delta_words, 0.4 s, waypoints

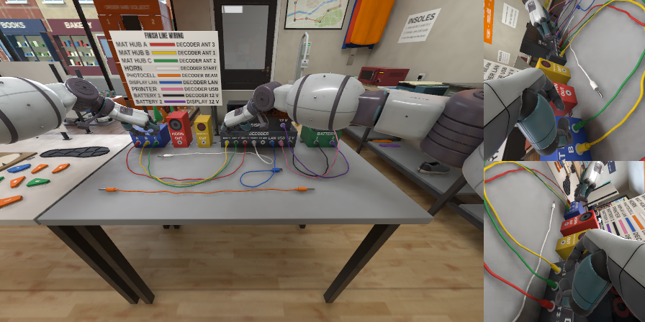R -23 305 681, 2 86 52, -99 -7 15, 7, tips 24 39 133, 26 78 135, 8 54 93. L -424 303 680, -3 86 52, -98 7 -16, 6, tips 24 -39 133, 26 -77 135, 9 -54 93. Base. Head 0 33. Camera 397, 0 55 84, 100 0 0

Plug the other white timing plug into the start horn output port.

R right 48 up 10 near 69 tipnear 1 cw 20 tipleft 2 open 1t500500500i500500500m500500500 L right 16 up 9 near 37 tipnear 1 ccw 24 tipright 2 close 1t500500500i500500500m500500500 B500500500
